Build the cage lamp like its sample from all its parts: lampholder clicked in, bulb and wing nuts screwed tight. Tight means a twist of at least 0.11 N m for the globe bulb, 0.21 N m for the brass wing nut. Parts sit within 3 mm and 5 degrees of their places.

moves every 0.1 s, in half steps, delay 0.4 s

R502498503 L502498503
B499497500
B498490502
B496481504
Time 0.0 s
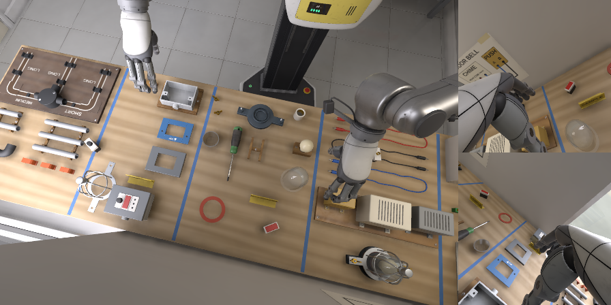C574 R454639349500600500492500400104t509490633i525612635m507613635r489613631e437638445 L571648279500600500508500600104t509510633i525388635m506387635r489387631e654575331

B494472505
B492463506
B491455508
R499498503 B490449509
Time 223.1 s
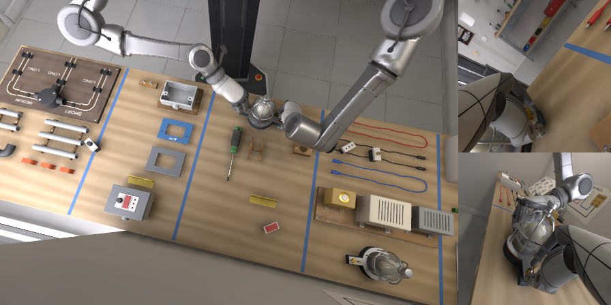C574 R517694350523597492577477440003t517538634i517566636m506547581r489543572e401631380 L556701337477597507470500405014t515471633i516431635m507451567r489454560e602596355

R488496508515572495500t497482503e527576547 L501462502m500501506r500501506
R492500506515572495500t498488502e542574542 L500460500t499503501i499496501m500501506r500501507
R495502504515572495500e556572538 L501462502504492498500t501498501i500501501m499501509r500502508
R499502503516572497500 L504470500512460497500t501493500i500506500
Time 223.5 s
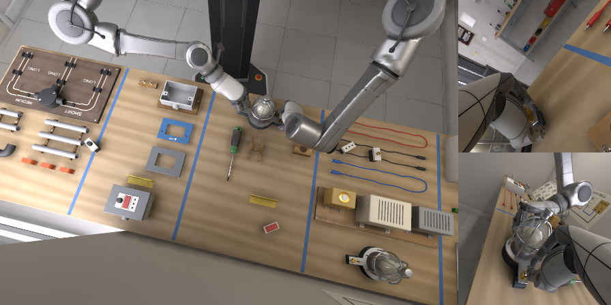C574 R516690350523597493567479429003t517540632i516570635m506547581r489543572e401636384 L557699337477597507470500405016t515472633i517428635m507451568r489454560e603594355

R501502502516572497500 L508480498517428494500t501494500i500506500e541512520
R504502503516572497500 L509490500520414495500t501495500i500506500e550520525
R504504505514566498500 L504496503520412495500t501496500i500505500
R506512504508540498500 L499500503520412495500i500506500
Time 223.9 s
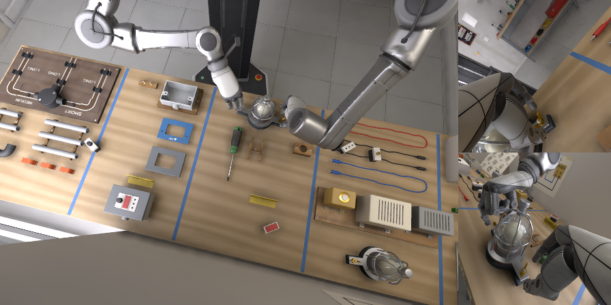C574 R514690351524597493520488403022t514524634i516577635m506547581r489543572e412651393 L557691337477597507476502403021t514476634i516423636m507453577r489456569e607590356

R507522501e524508504 L499500503522412494500t501496500
R506530499 L499498503520412495500t500492498i501510497m500500499r500500499
R505534497 L499500503520412495500t500499500i500501499m500500501r500499500
R504532500 L499500503520410495500t500499499i500502499r500499500
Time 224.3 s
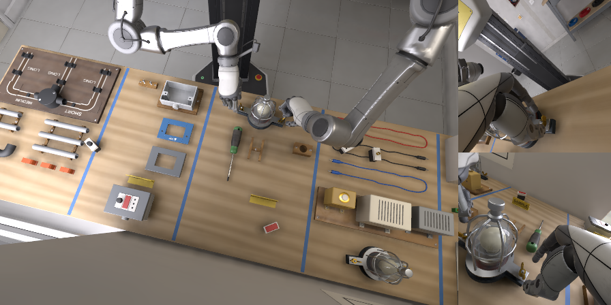C574 R515691351524597493471500404022t514524634i516577635m506547581r489543572e427663400 L558689337478597507538516409011t515469634i517430636m506453580r489457571e619593362

R503526501 L499500503520410495500t499502501i499496501r500500501
R501516502 L497498504520412495500
R499510503500500500500t501504500i500498500 L493498503520412495500
Rt501507500i500495500 L493498503519410493500
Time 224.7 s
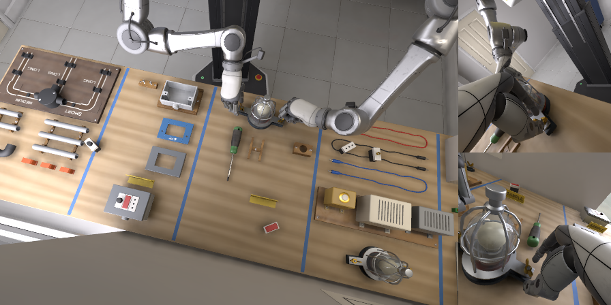C574 R516698350523597493469500405022t514524634i516577635m506547581r489543572e428663401 L558689337478597508586523455003t516464633i517436634m506453580r489456571e633594373

L493500503519410493500
Rt501506500i500495500 L493500503519412493500
Rt501505500i500495500 L493500503519412493500
Rt501505500i500495500 L493500503519412493500
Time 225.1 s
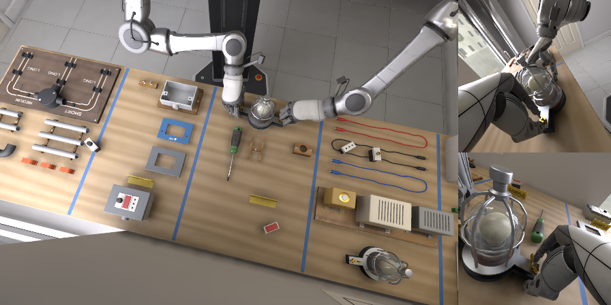C574 R517701350523597493469500405021t514525634i516577635m506547581r489543572e428664402 L557689337477597509596521521006t516466634i517434635m506453581r489456572e644594383

Rt501506500i500499500 L494500505518412491500
R498502501t501511497i501490497m500500499r500500499 L494500505518412491500
Rt503528490i504473490m500500497r500500497 L494502505516420492500
Rt505542480i507460480m500500496 L495508503511452495500
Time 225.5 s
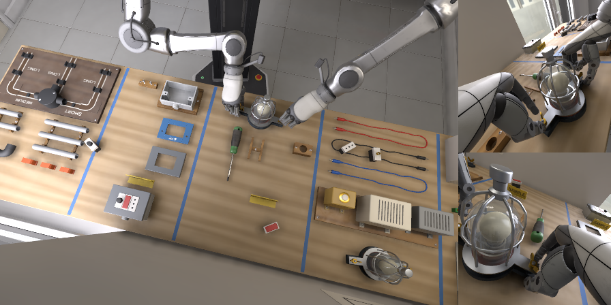C574 R517701350523597493469500405014t515530635i516572636m506547580r489543572e428664402 L556690337477597509562508578006t516466634i517434635m506453581r489456572e648597390

Rt506545477i509458477r500500497 L496514502503484496500
Rt506545477i509458477m500500497r500500497 L497516504
Rt506544477m500500497r500500497 L497514504
Rt506544478m500500497r500500497
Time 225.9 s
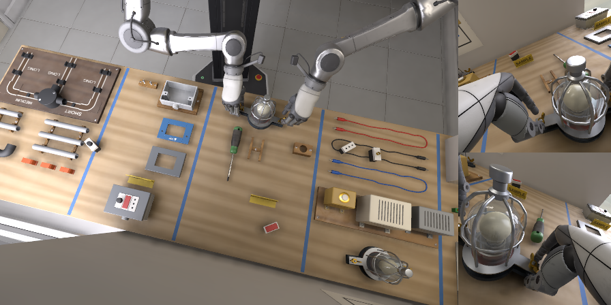C574 R517701350523597493469501405011t515532635i516570635m506547579r489543570e428664402 L555690338476597508508494600006t516466634i517434635m506453581r489456572e645605389

Rt506543478i509457477m500500497r500500497
Rt506543478m500500497r500501497
Rt506543478m500500497r500501497
Rt505543478m500500497
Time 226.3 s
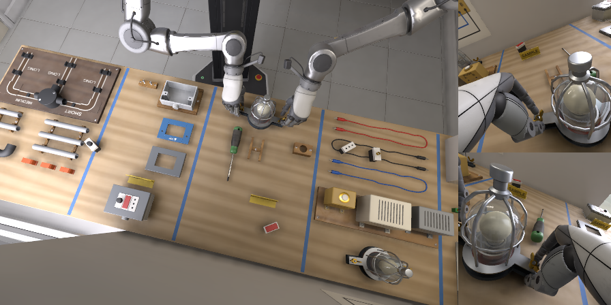C574 R517701350523597493469500405009t516533634i516570635m507547575r489543566e428664402 L555693338477597508505493600006t516466634i517434635m506453581r489456572e644607389

Rt505543478m500500497r500501498
Rt505543478m500501498 L497500499
Rt505543478m500501498r500501499
Rt505543478m500502499r500502499
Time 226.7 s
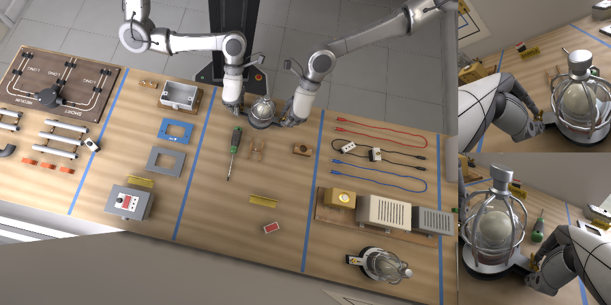C574 R517701350523597493469500405009t516533634i516570635m507547571r489544563e428664402 L555693338477597507505493600006t516466634i517434635m506453581r489456572e644607389

Rt505543478m500501499
Rt505543478
Rt505543478 Lt500499500i500498501
Rt505543478 L498500501498510501500i500499500
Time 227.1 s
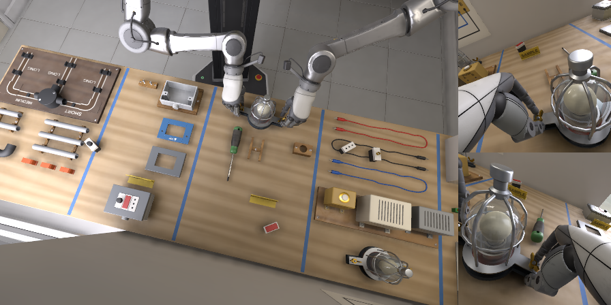C574 R517701350523597493469500405010t516533634i516570635m507549568r489547560e428664402 L555694338477597507505493600006t516466634i517434635m506453581r489456572e644608389

Rt505543478 L499504498495526503500t501494499i501504499m500500499r500500499
Rt505543478 L499504498490542503500t500499500i500502500
Rt505543478 L497502499487556504500t500496499i500503499e511478504
Rt505543478 L498498501483566506500t500495499i500504499m500500497r500500497
Rt505543478 L500498500483572506500t501493498i501506498m500500496
Rt505543478 L500498500483574506500t500493498i501506498r500500497
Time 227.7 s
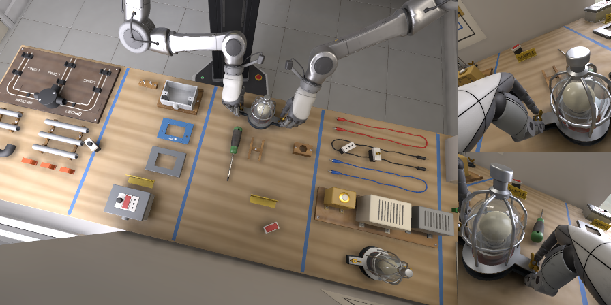C574 R517701350523597493469500405010t516533634i516570635m507549567r489547560e428664402 L555694337477597508518496598002t516463634i517435635m506453580r489456571e645606390

Rt505543478 L500498500483574506500t500493498m500500497r500500497
Rt505543478 L498500501484574508500t500495498i500504499m500500497r500500497
Rt505543478 L497498499484574508500t500496499m500500497r500500497
Rt505543478 L497498499483574506500t500496499i501503499m500500497r500499497
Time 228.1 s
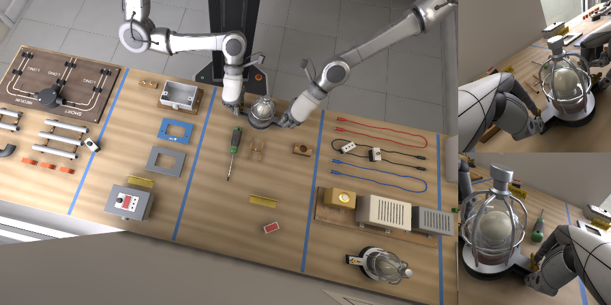C574 R517701350523597493469500405010t516533634i516570635m507549567r489547560e428664402 L555694337478597507563509577001t516462634i517437635m507453577r489456568e646601389

Rt504543478 L496498502483574506500t500496499m500500497
Rt504543478 L496500502485574505500t500496499i500502499
Rt504543478 L496500502485574505500t500497499r500499500
Rt504543478 L496498502483576506500t500497499i501504499
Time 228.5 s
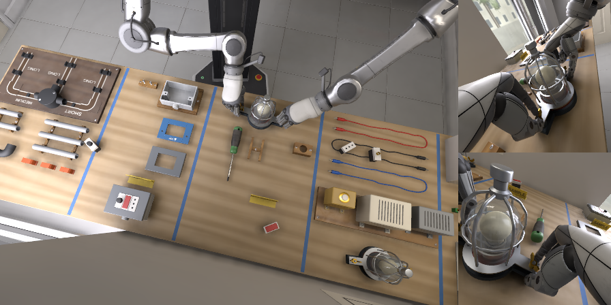C574 R517701350523597493469500405010t516533634i516570635m507549567r489547560e428664402 L555694337477597507593520531001t517462634i517437635m507453574r489456565e641598382

Rt504543478 L496498502482576504500t500495499i501506499m500499499r500499499
Rt504543478 L496500502484572503500t500494498i501507498m500499498r500499498
Rt504543478 L496500502487566504500t500494498m500499498
Rt504543478 L496498502488556503500t500496499i501505498
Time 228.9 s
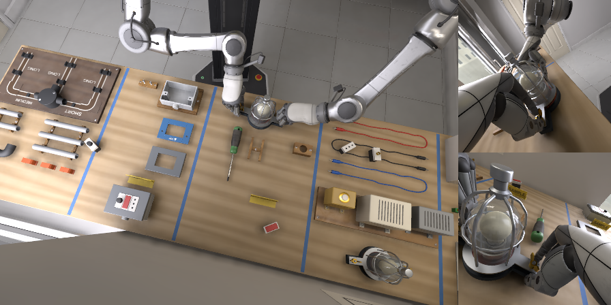C574 R517701350523597493469500405010t516533634i516570635m507549567r489547560e428664402 L555694337477597507594525475001t517461633i517436635m507453571r489455563e632599373

Rt504543478 L496498502490544503500t500497500i501504499
Rt504543478 L497500504494528501500t500497499m500501501r500501501
Rt504543478 L497500504497512499500t500496499i501505499
Rt504543478 Lt500498499i501504499
